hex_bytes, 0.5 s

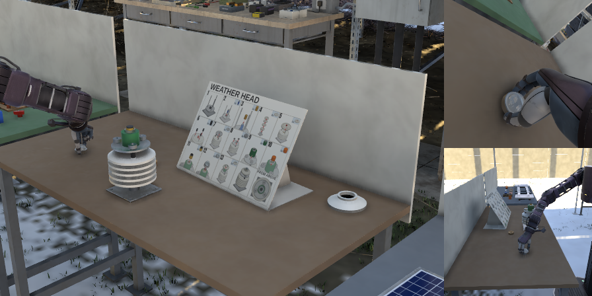R -501 776 1999, 0 100 4, -1 -4 100, 36, tips 13 14 104, 20 63 105, 5 63 105, -8 34 53, -18 33 48. Base. Camera 791, 0 36 93, 100 1 0

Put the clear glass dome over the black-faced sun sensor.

7F97FF6F7800800800BB77FA80D7FE8008008008008008008017FF7E27FB8007E4800800800
